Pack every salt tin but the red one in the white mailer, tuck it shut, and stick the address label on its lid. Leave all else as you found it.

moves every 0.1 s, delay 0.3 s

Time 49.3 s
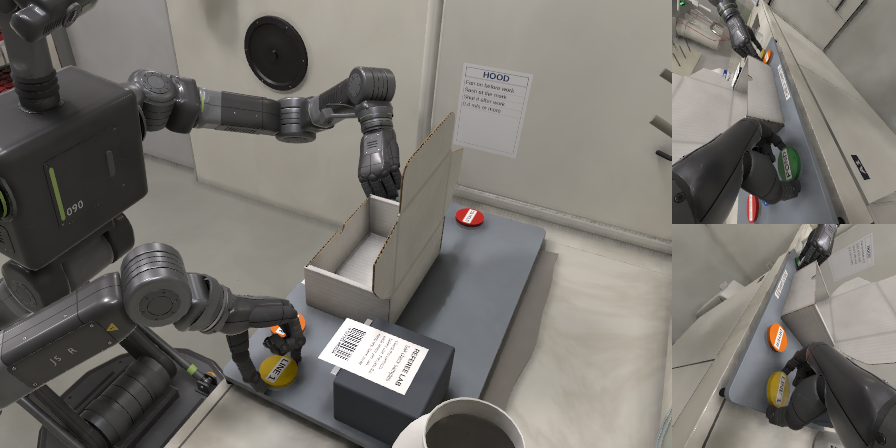C537 R481650371531591473566499575032t515512625i515576625m506544574r490540566l479539559e383629340 L525650466537592489530500595031t515486625i515423626m506456574r490460566l478461559e478644545

Rt501517498m500500497r500500497 Lt501484497i502515497m500500497r500500497
Rm500500497r500500497l501501498 Lt501485498m500500497l500500498
Rm500500497r500500497l500500498 Lm500500497r500500497l500500498
hold
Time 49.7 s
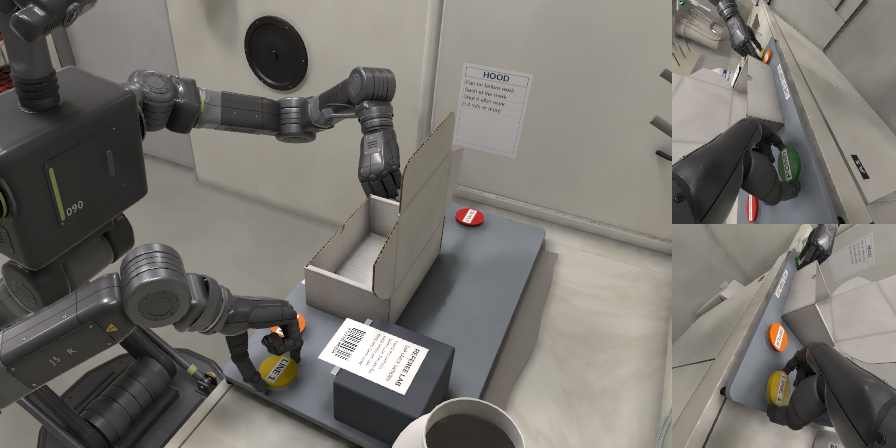C537 R481650370531591473566500575030t515514624i515575625m506544570r490540562l479539556e383629340 L525650466537592489530500595029t515485624i515424625m506456571r490460562l479460556e478644545

Ri501487498m500500497r500501497l500500498 Lm500500497r500499497l500499498
R500499502e501495500 L499494500
R500497502e502494500 L499483500m500500497l500499498
R501493502m500501498r499501499l500501499e504495501 L499468499t501484498m500499497r499499499
R501489504500500500500 L498456499
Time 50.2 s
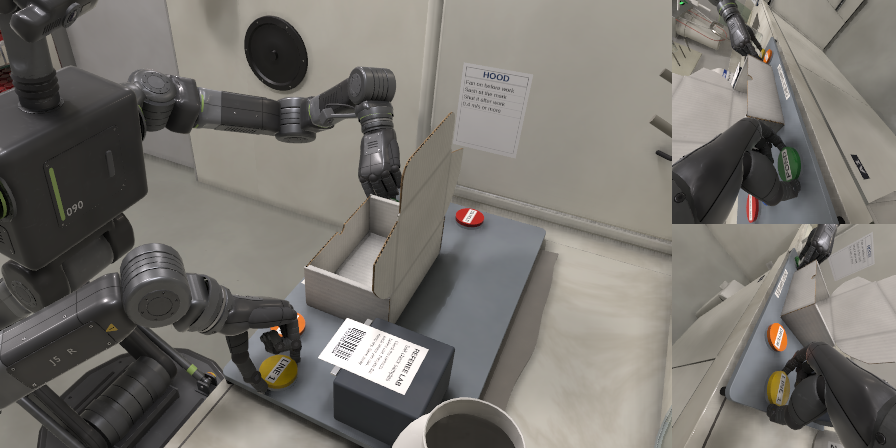C537 R481650370531591473566500575030t515514625i515575625m506544565r490540558l479540553e383629340 L525650466537592489530500596029t515485624i515424625m506456566r491459558l479459553e478644545

R500486504 L497451492
R500484504r500502499l500501499 L497455479r500499499
R501482504 L496468465
R502481505 L496482454499500499500
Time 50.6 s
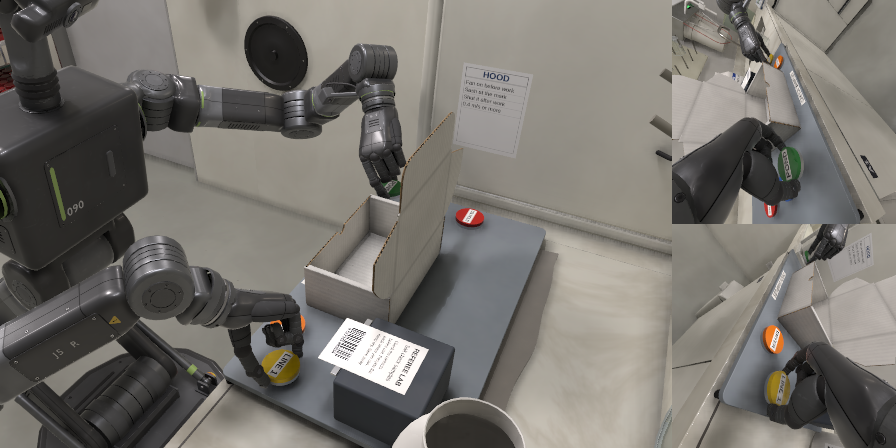C537 R482647371531591473566500575030t515515625i515575625m506545563r490541557l478541552e384627340 L525636465537592489530500595030t515485624i515424625m506455563r490458557l478459552e481639542

R502480505 L496493448
R502479506 L496497446
R502479506 L495502448500500498500
R502480505 L496511452
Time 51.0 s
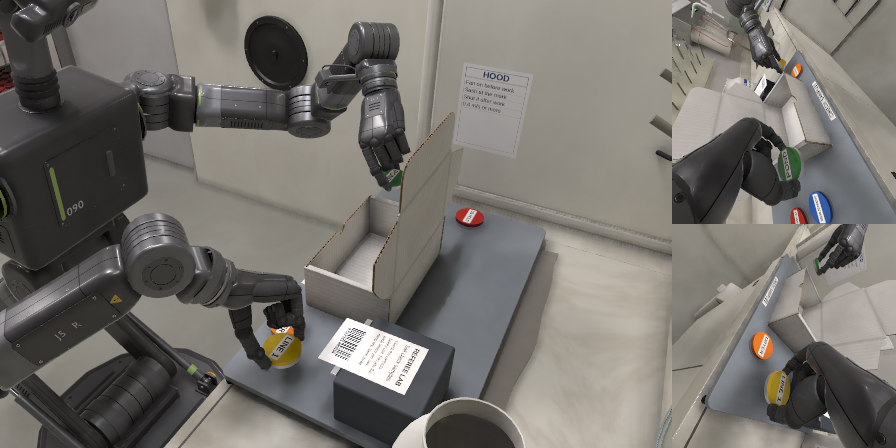C537 R483641373531591473566500575030t515515625i515575625m506545563r490543556l478541551e386624341 L524626450537592488530500595030t515485624i515424625m506455563r490458556l478459551e486631529

R501481506 L497525463499500499500
R501482506 L499540479
R501485505 L500545493
R502487504 L501538500
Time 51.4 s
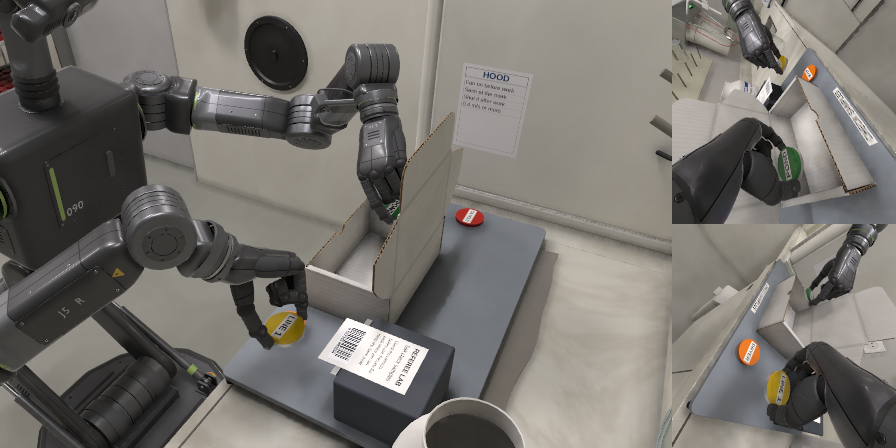C537 R484634375531591473566500575030t515515625i515575625m506545563r490543556l478541551e389620343 L523627431538592489530499595030t515485624i515424625m506455563r490458556l478459551e487629513

R501490504 L500527501
R500492502 L499518501
R499494501 L499510500
L499504500
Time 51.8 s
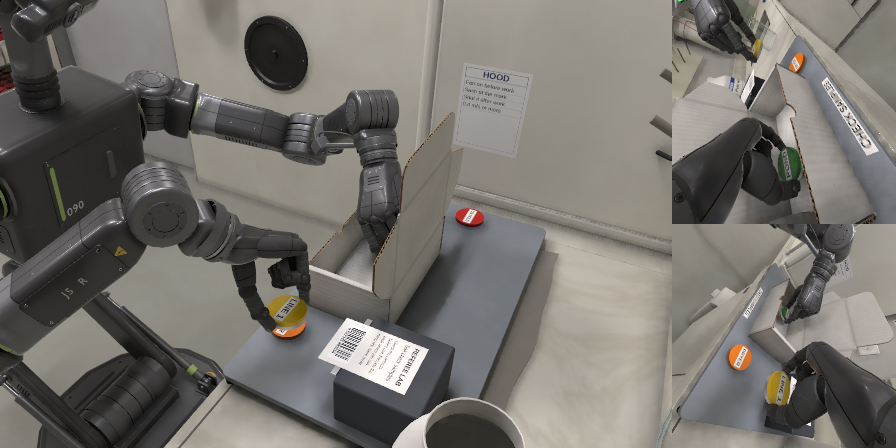C537 R484628377531591473566500575030t515515625i515575625m506545563r490543556l478541551e392617344 L523643426538592488530500596030t515485624i515424625m506455563r490458556l478459551e485639512

hold
hold
hold
hold
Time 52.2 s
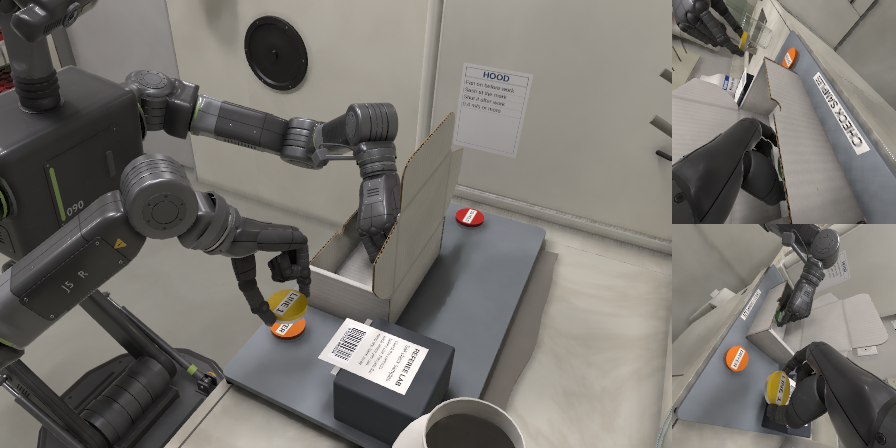C537 R485626377531591473566500575030t515515625i515575625m506545563r490543556l478541551e393616344 L523649425539591488530500595030t514485624i515424625m506455563r490458556l478459551e485642513

Lt502489499i501512499
Lt500496500i500504500
Lt500501500i500499500
Lt500501500
Lt500502500i500498500
Lt500502500i500498500
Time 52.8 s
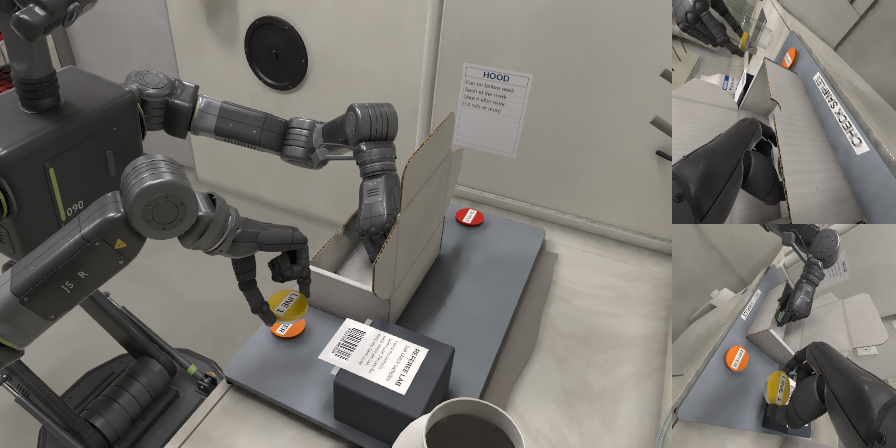C537 R485626377531591473566500575030t515515625i515575625m506545563r490543556l478541551e393616344 L523649425539591488530500595030t514485624i515424625m506455563r490458556l478459551e485642513

Lt500506500i500494500m500500502r500501501l500501501
Lt501508500i500491500m500501506r500503503l500501504
Li500491500m500500506r500501506l500501503
Lt502505500i500496500m500500506r500501505l501502504
R500499502 Li501500500m500500505l501502503
R506499508 Li500502500m500501505r500500502l501501503
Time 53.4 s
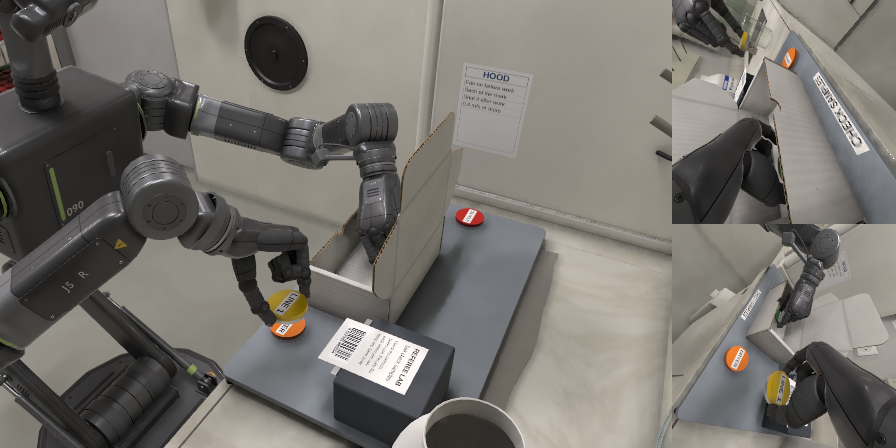C537 R485626377531591473566500575030t515515625i515575625m506545563r490543556l478541551e393616344 L523649425538591488530500595040t514491625i515417625m506456565r490459558l478459553e485642513

R513499516 L499497501t501500500r500500502
R522498527 L499489501r500500502l500500502
R528498534e530491521 L500477501t500497500r500500502
R531498539e534489526 L500462501r500500502l500500501
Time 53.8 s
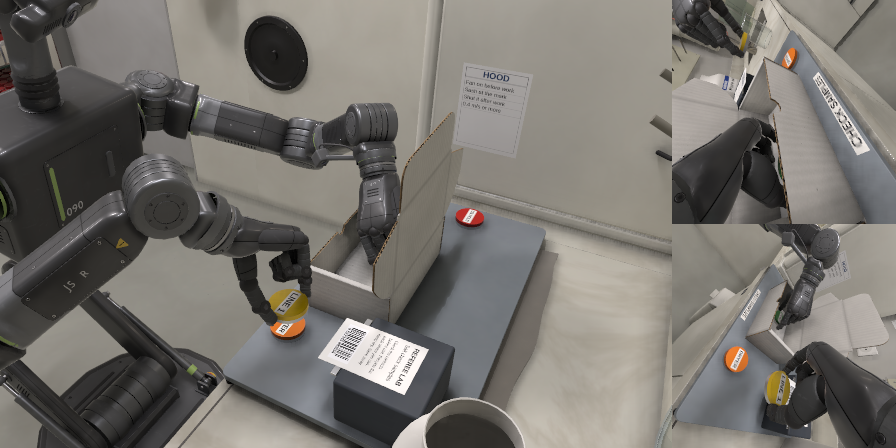C537 R486626378531591473566500575030t515515625i515575625m506545563r490543556l478541551e394616345 L523649425539591488530500595046t515496624i515413625m506456573r490460563l479462557e485642513

R531497539e533490528 L500453504
R531498539 L504455513500496499500
R531500537 L510462524500492499500t500499500e504477511
R528511534 L517476537500489499500
